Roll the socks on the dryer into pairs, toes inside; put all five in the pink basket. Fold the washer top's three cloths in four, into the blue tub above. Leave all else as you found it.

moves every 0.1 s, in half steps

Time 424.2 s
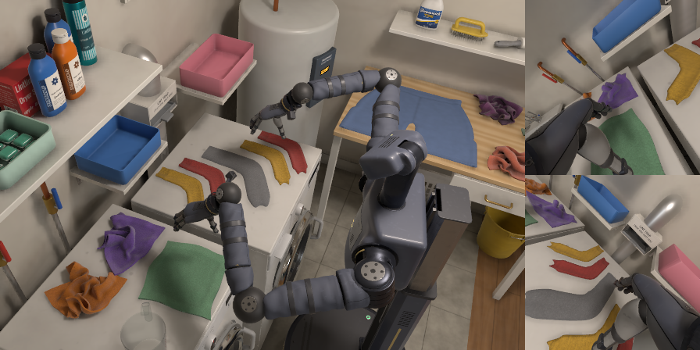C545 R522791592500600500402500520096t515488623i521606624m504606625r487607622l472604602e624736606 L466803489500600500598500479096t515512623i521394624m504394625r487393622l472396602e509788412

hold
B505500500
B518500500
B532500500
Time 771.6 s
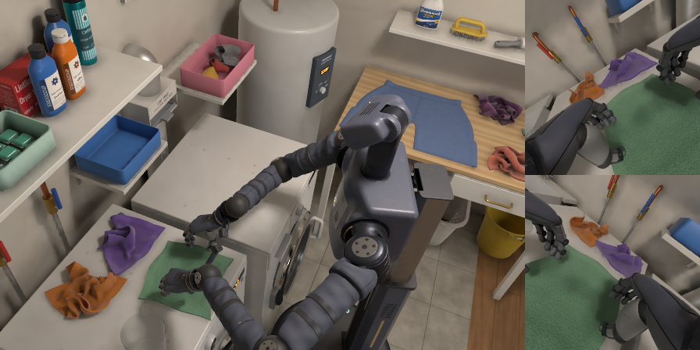C545 R467829488493599487401495516045t515517624i521577625m504577625r487578622l472580609e535804558 L457829448500599515594505467045t515483624i521423626m504423626r487422622l472420610e522764366

hold
hold
R498508500 L496508500
R494516498 L494516500
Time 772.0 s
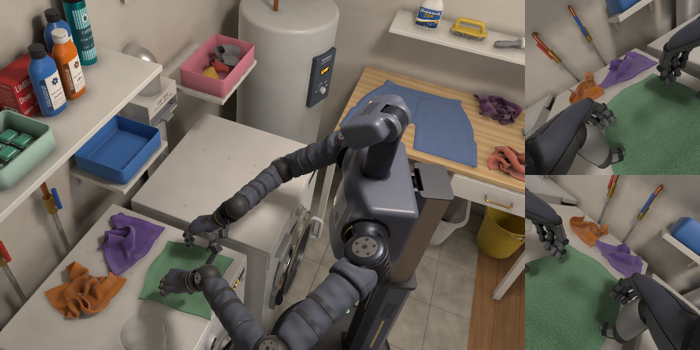C545 R466831488493599487402495516045t515517624i521577625m504577625r487578622l472580609e535805558 L456830448500599515594505467045t515483624i521423626m504423626r487422622l472420610e522765366

R492524497 L492524501
R492528497 L490528501
R494528496 L492528501
R496524496 L494526500e495506508
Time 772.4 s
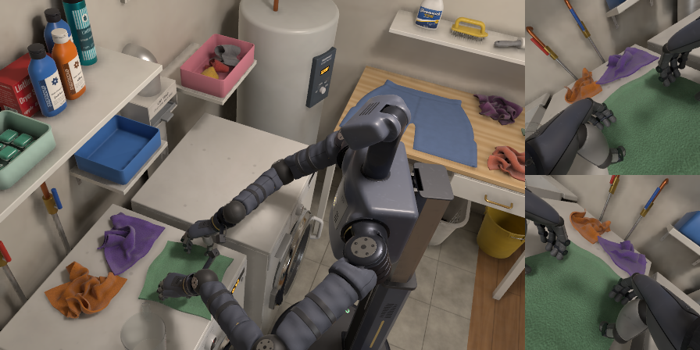C545 R465836488493599487401495516045t515517624i521577625m504577625r487578622l472580609e536806557 L454836448500599515594505467045t515483624i521423626m504423626r487422622l472420610e521767368

R498520498 L496520500
R500516500 L498514500
R500512500 L502512502
R500508500t500502500i500498500m500498500r500498500l500498500 L500508502t500499500i500501500m500501500r500503500l500503500
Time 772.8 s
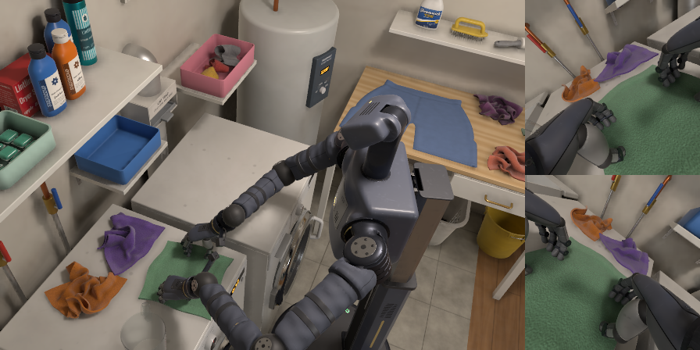C545 R464840487492599487401495516045t515517624i521577625m504577625r487578622l472580609e537807556 L454839449500599515594505467045t515483624i521423626m504423626r487422622l472420610e521769369

Rt500505500m500499500r500494500l500494500 L500504500t500495499i500503499m500502499r500507500l500507500
Rt501509499i500496500m500498500 Lt500496500i500504500m500504500r500503500l500501500
Rt501513498i500494499m500497499r500495500l500495500 L500502500500500502500i500501500m500501500r500504500l500504500
R500504500500500502500i500494499m500496499r500497500l500497500 Lt501494500i500503500m500502500r500503500l500503500
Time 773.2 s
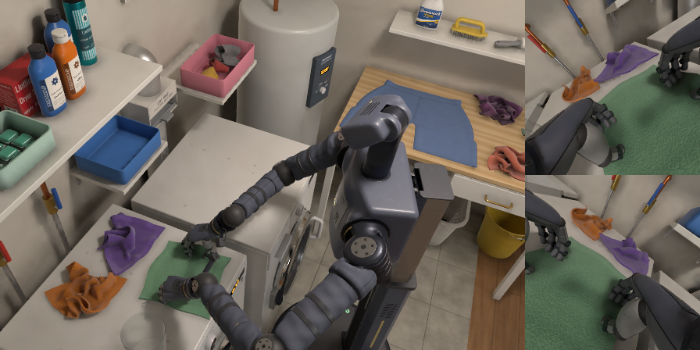C545 R464840487492599487402494516031t516527623i521571625m504574625r487571622l472573609e537807556 L454840449499599515594506467039t515480624i521426625m504426625r487428622l472425610e521769369

R500502500t500508498i500495499m500496499r500496500l500497500 Lt501489498i499506499m500503499r500504500l500505500
R500500500500500502500t500505499i500496500m500496500l500497500 L500502500500498502500t501489498m500504499r500503500l500504500
Ri500497500r500497500l500497500 Lt500491498i500505499m500504499r500503500l500504500
R500500500500500502500t500503500i500497500m500497500r500497500l500497500 L500500500502500502500i500504500m500504500r500503500
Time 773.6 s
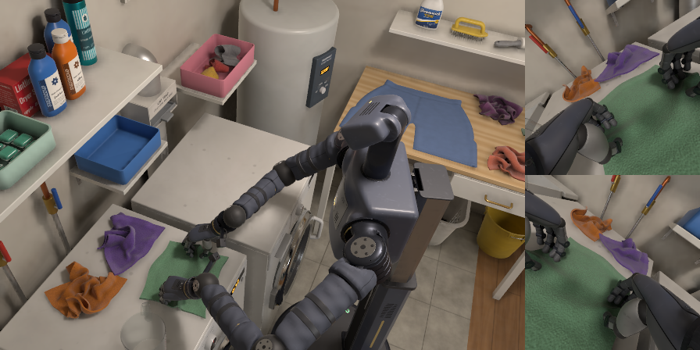C545 R464840487491599488402493516021t516533622i521566625m504571624r487568622l472570609e538807556 L454840449498599515594507467022t516468622i521432624m504430624r487432622l472431610e521770369

R500500500500500504500t500503500i500497500m500497500r500497500l500497500 Lt500496500m500504500r500503500l501503500
R502502500t500503500m500497500r500497500l500497500 L502500500500500504500t500497500i500503500m500503500r500503500
R502502500500500502500t500503500i500497500m500497500r500497500l500497500 L502500500500500504500t500497500i500503500m500503500r500503500l500503500
R502500500502500504500t500503500m500496500r500497500l500497500 L500500498502500504500t500496500i500503500m500504500r500504500l500503500
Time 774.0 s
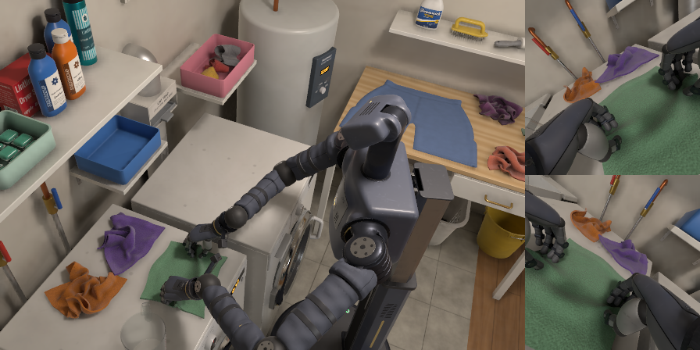C545 R464840487488599488402490516014t517536622i521563625m504568625r487564622l472566609e538808557 L454840449496599516594510467015t516465622i521436624m504434625r487436622l472434610e522770369

R500500500502500506500i500497500r500497500 L500500498502500504500i500503500l500503500
R500500500500500506500t499503499i500497499m500496499r500497500l500497500 L502500500500500506500t500496499i500503499m500503499r500503500l500503500
Rt499503499i500497499r500497500 Lt500497499i500503499m500503499r500503500l500504500
R502500500500500502500m500497500l501498500 L500500500502500502500t500497499i500503500m500503500r500503500
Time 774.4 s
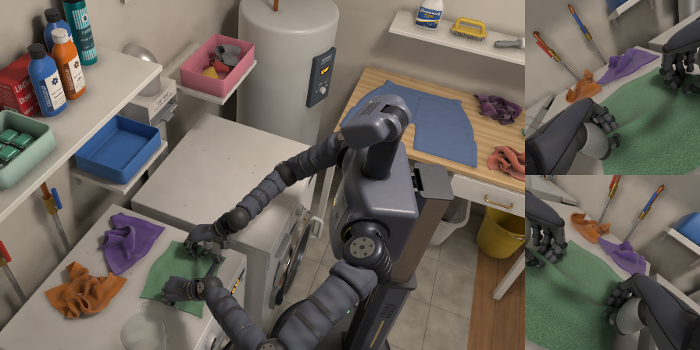C545 R464840487485598489402487516008t516539622i521560624m504564624r487561622l472563609e539808557 L454840449492598517594513467007t516461622i521439624m504438624r487440622l472438610e523772368

R500500500500500502500t500502500 L500500500502500502500i500502500
Rt500502500l500499500e496496504 Li500502500
Ri500498500m500499500r500499500l500499500 Lt500497500i500502500m500502500r500502500l500501500
Rt500503500m500498500r500498500l500498500 Ll500502500
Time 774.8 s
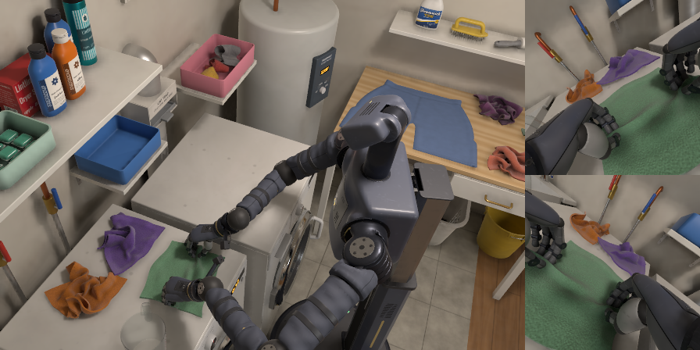C545 R464840487484598489402486516006t516539622i521559624m504562625r487560622l472561609e539808557 L454840449492598518594514467005t516460622i521441624m504440624r487442622l472440610e524772368

Ri500497500 Li500503500m500502500
Rt500504499r500498500l500498500 Lt500496499i500504499m500502500r500502500l500502500
Ri500496499m500498499r500497500l500498500 Lm500502500r500502500l500502500
R500496500500500502500t500504499 L500496500t500495499i500504499m500502500r500502500
R500486500500500504500m500498500 L500486500500500504500
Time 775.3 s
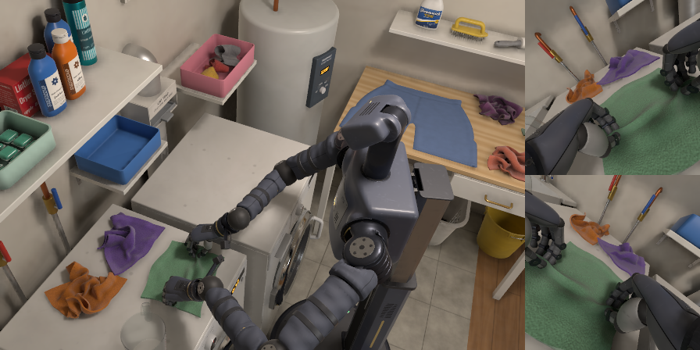C545 R464839487483598489402485516004t516540622i521559624m504560624r487557622l472559609e539808558 L454839449491598518593514467002t516459622i521442625m504442625r487444622l472443610e524772367

R502474502500500506500 L500472500502500506500i500504499m500502499r500502500l500501500
R502464502502500506500t500505498i499496499l500499500 L502464500502500506500t500495498i500505498m500502499l500502500
R502464500502500506500m500499500r500498499 L502464500502500506500
R500470500500500506500l500499500 L500470498502500506500i500505499
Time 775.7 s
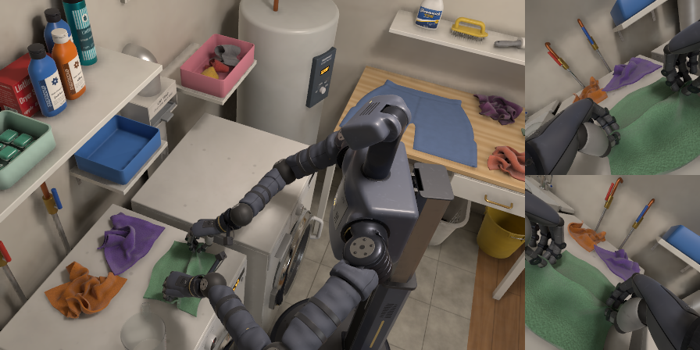C545 R465832487479597490403481516004t516540622i520558624m504559625r487556622l472558609e538807558 L454832449487597520593519468001t517458622i521442625m504443624r487446622l472444610e525770365

R500480500500500504500i500496499 L500480500
R500490500 L500492500500500502500
Lr500501500
R500500500i500496499 L500500500m500502500
hold
Rm500499500 Li499505498
